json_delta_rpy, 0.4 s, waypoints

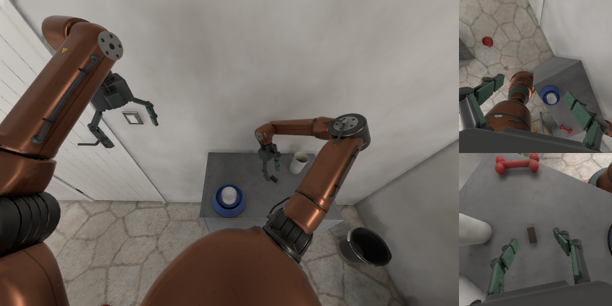R 251 -578 63, -44 2 -90, 0 100 2, 88. L 575 -93 469, 0 0 -100, 0 -100 0, 138. Camera 72 -55 825, 47 -45 -76, -69 -72 0

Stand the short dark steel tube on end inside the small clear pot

{"right": {"position": {"x": -3.0, "y": -9.9, "z": -2.3}, "rotation": {"roll": -1.0, "pitch": 1.1, "yaw": -2.2}}, "left": {"position": {"x": 0.1, "y": 0.6, "z": 0.0}}}
